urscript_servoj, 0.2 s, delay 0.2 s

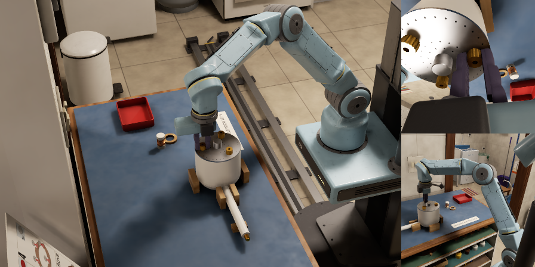R joints -4 33 32 73 -45 94 -78, 580 218 1038, 0 0 -100, 100 -8 0, 16. Torso joints 427. Camera 911 1550 2172, -18 -76 -62, -97 26 -3
servoj([-0.0776, 0.5833, 0.5523, 1.2715, -0.7892, 1.6372, -1.3692])
rq_move(200)
set_torso([0.427])

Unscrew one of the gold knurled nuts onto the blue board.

servoj([0.0003, 0.6108, 0.6834, 1.2704, -0.8810, 1.6643, -2.1390])
rq_move(255)
